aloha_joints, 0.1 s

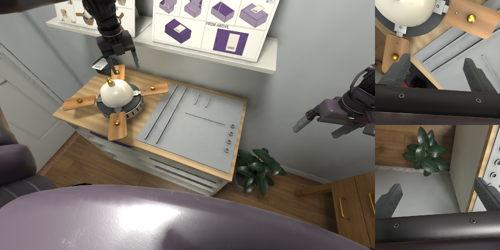R joints 146 61 -145 110 -78 21 129, 434 -358 1092, 0 0 -100, 0 100 0, 110. L joints 125 36 -134 68 -80 33 -28, 584 348 1133, 1 0 -100, 61 -79 0, 80. Torso joints 800. Base. Head 10 57. Camera 125 12 1498, 53 10 -84, 18 -98 0
[2.173, 0.621, -2.334, 1.179, -1.403, 0.582, -0.488, 0.73, 2.542, 1.069, -2.537, 1.927, -1.367, 0.359, 2.252, 1.00, 0.800, 0.000, 0.000, 0.000, 0.180, 0.994]

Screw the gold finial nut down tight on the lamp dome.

done
